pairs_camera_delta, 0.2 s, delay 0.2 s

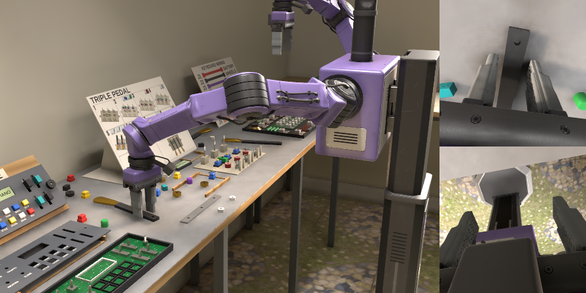R 205 -319 1741, 0 96 29, 43 -27 86, 94. L -201 169 1408, 1 95 30, -63 23 -74, 36. Base. Camera 597, 0 -96 -30

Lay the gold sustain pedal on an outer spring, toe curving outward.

R: position x=+0 y=+0 z=+0 rotation rx=+0.0 ry=+0.0 rz=+0.0 | L: position x=+0 y=+6 z=+2 rotation rx=+0.1 ry=+0.0 rz=+0.2 | base forward=+0 left=+0 turn_left=+0.0
